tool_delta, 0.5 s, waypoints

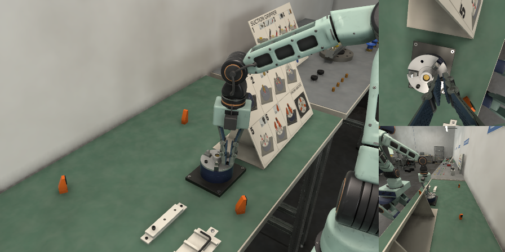R 113 639 826, -1 100 0, 98 1 -19, 8. Base. Camera 1573, 0 54 84, 100 0 0

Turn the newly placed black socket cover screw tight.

R498502501499501631493 B500500500
